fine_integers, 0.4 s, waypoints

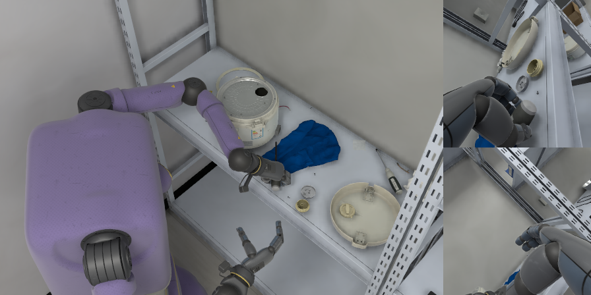R 448 -216 242, 17 99 0, 98 -17 8, 83, tips 17 -11 104, 26 92 107, 7 92 107. L 572 50 47, 16 28 -95, -96 28 -8, 24, tips 17 -20 105, 26 -59 106, 7 -59 106. Camera 282 -862 1445, 8 61 -79, 98 -20 -6
44827,-21574,24250,-12938,-11909,-13943,8260,1668,-1082,10422,2632,9175,10657,718,9175,10657,57211,4986,4699,-17180,22564,1833,2395,1738,-1988,10533,2632,-5941,10639,718,-5945,10640

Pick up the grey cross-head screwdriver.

44825,-21544,24240,-12944,-11906,-13940,8260,1666,-1081,10422,2632,9174,10657,718,9174,10657,57025,6987,2795,-15002,24027,1404,897,2105,-5412,9034,2632,-3536,9439,718,-4547,10141
